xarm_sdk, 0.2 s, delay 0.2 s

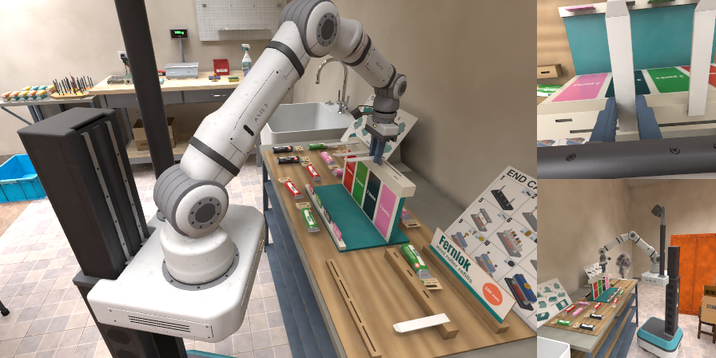R 475 464 1074, -2 -1 -100, -35 94 0, 21. Base. Camera 289 -429 1491, -15 85 -51, 98 18 -1
arm.set_servo_cartesian([475.1, 463.6, 1073.7, -179.9, -1.2, -159.5])
arm.set_gripper_position(161)
base.move(0.0, 0.0, 0.0)

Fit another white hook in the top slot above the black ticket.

arm.set_servo_cartesian([475.2, 463.5, 1064.5, -180.2, -1.8, -159.5])
arm.set_gripper_position(0)
base.move(-0.1, 0.0, 0.0)
